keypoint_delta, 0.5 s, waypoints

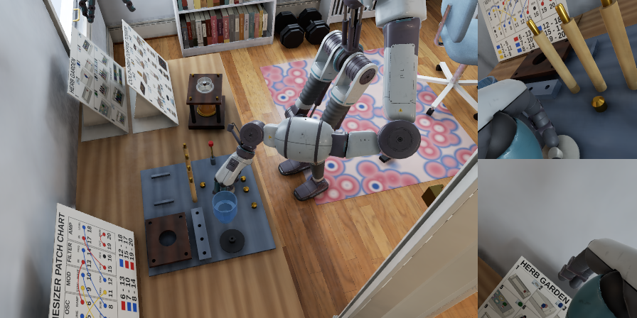R -440 699 1150, 0 100 0, -91 0 -41, 119, tips 21 -14 152, 30 130 154, 6 130 155. L -48 1144 714, -3 100 -3, 61 4 79, 5, tips 24 -39 133, 27 -75 135, 9 -54 93. Base. Camera 1162, 0 80 60, 100 1 0

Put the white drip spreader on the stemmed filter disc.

R500501500t500500500i500500500m500500500 L500499500496500495503501504t501493497i501509497m500500496 B500500500
